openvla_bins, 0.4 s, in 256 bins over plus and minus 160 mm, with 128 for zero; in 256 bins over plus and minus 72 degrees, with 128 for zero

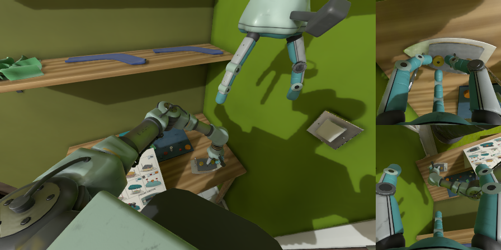R 130 -86 267, 0 72 70, -91 -29 30, 142, tips 0 -82 147, 71 41 147, -71 41 147. L 153 219 764, 0 72 70, -71 49 -50, 29, tips 0 22 146, 19 -12 147, -20 -11 146. Base. Camera 745, 0 -72 -70

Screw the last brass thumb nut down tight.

128 128 128 128 128 128 255 128 128 128 128 128 128 128 128 128 128 128 128 128 128 128 28 128 122 128 123 131 128 134 131 128 128 128 128
